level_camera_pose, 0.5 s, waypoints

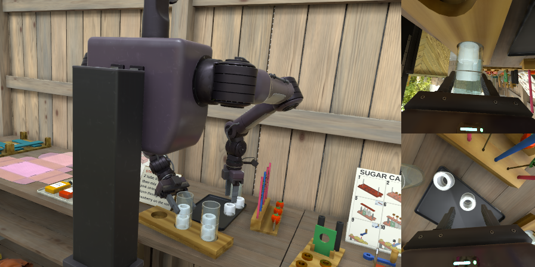R 161 487 1192, -1 100 1, 28 1 -96, 62. L -20 471 1015, 54 50 -68, 78 0 62, 58. Base. Camera 570, 1 19 98, 100 -7 0
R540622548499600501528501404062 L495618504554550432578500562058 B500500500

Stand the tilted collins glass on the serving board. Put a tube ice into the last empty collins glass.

L495618504553551432579500562078
